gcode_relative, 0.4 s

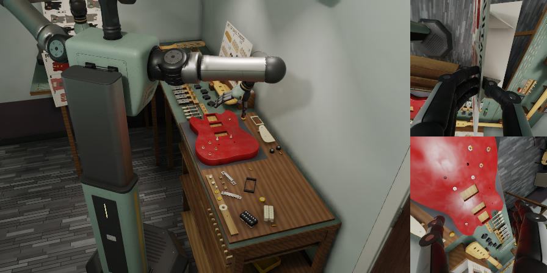R 428 -372 211, 3 43 -90, -21 88 42, 126, tips 0 -75 145, 23 74 147, 0 74 147, -23 74 147. L 434 413 402, 5 5 -100, 72 69 8, 0, tips 0 9 144, 23 -7 146, 0 -6 146, -23 -6 146. Base. Camera -1040 -700 1122, 77 24 -59, 31 -95 2

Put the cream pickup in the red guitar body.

T1 G91 G1 X-89.7 Y-88.6 Z-79.8 A-1.7 B-3.8 C-2.0 S126.1
T2 G91 G1 X-0.3 Y-0.7 Z0.4
